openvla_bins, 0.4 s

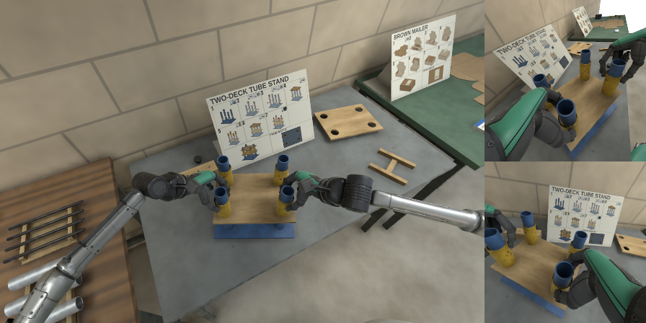R 128 106 651, -40 63 66, -10 -75 66, 37, tips 16 20 124, 24 72 125, 7 71 125, -11 43 56, -22 42 51. L -61 110 657, 44 69 57, -37 72 -59, 37, tips 15 -19 124, 24 -71 126, 6 -71 126, -10 -43 56, -22 -41 51. Base. Camera 770, -4 -61 -79

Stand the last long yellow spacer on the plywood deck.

128 128 128 128 128 128 118 128 122 128 128 133 128 128 133 129 128 128 128 128 128 128 128 128 128 128 128 128 119 128 134 128 129 122 128 128 122 129 128 128 128 128 128 128 128 128 128
